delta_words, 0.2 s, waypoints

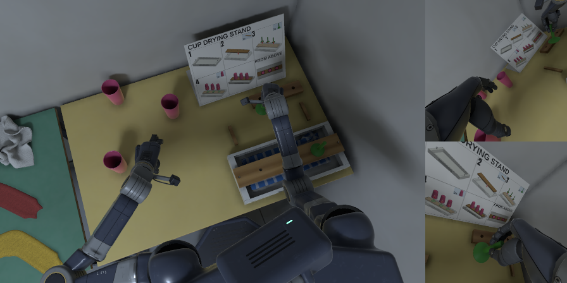R 201 1201 554, 0 100 1, 11 -1 99, 5, tips 15 35 124, 23 55 125, 6 56 125, -10 40 59, -21 40 53. L -191 1100 302, 1 99 15, -5 15 -99, 88, tips 15 4 124, 23 -98 125, 6 -98 125, -10 -40 66, -21 -39 59. Base. Camera 2173, 0 95 31, 100 0 0

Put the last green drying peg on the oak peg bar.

R left 3 up 1 near 62 tipnear 1 close 5t501513495i499495498m500494497r500501498l500501498 L right 0t500500500i500500500m500500500r500500500l500500500 B500500500
